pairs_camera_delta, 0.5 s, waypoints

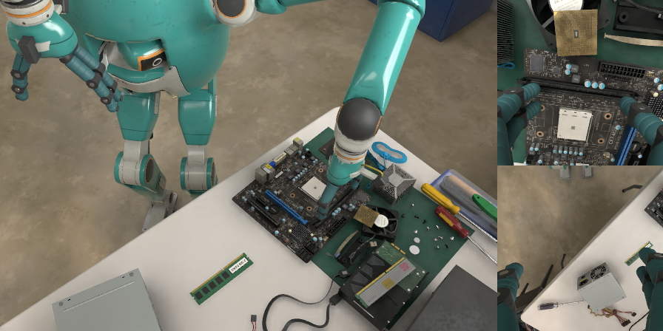R -282 -109 711, 0 61 79, 100 8 -6, 126, tips 0 -75 146, 12 74 147, -12 74 147. L 185 65 956, -1 61 79, -63 61 -48, 89, tips 0 54 145, 12 -53 147, -12 -53 147. Camera 835, 0 -61 -79

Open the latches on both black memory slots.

R: position x=+0 y=+0 z=+0 | L: position x=+0 y=+2 z=+4 rotation rx=-0.1 ry=+0.0 rz=+0.0 grip=+1 thumb thumb_x=+0 thumb_y=+1 thumb_z=+0 index index_x=+0 index_y=+0 index_z=+0 middle middle_x=+0 middle_y=+0 middle_z=+0
